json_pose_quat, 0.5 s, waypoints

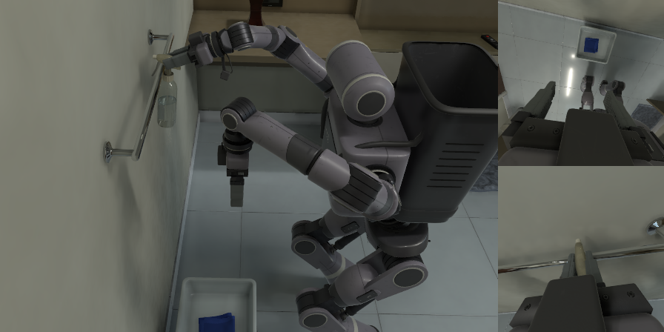R 612 -48 1194, 93 2 -37, 2 -100 1, 19. L 415 292 1043, 0 0 -100, 0 -100 0, 94. Camera 402 1173 1836, -1 -77 -64, -100 -1 3
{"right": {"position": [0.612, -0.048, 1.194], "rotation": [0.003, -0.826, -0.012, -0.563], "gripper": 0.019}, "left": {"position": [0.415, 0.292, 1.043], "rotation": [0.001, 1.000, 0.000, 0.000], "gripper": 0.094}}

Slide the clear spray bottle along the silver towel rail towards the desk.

{"right": {"position": [0.612, -0.051, 1.194], "rotation": [0.002, -0.827, -0.011, -0.562], "gripper": 0.000}, "left": {"position": [0.415, 0.291, 1.043], "rotation": [0.000, 1.000, 0.000, 0.000]}}
